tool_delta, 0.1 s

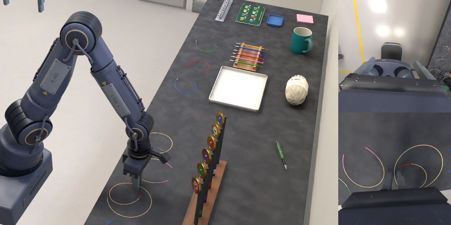R -15 1197 1208, 0 100 0, -38 0 -93, 13. L -406 815 1595, 0 100 0, 96 0 -28, 110. Camera 2069, 4 61 80, 100 -7 0

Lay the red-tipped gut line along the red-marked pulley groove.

R501500498500500500487 L500500500500500500500
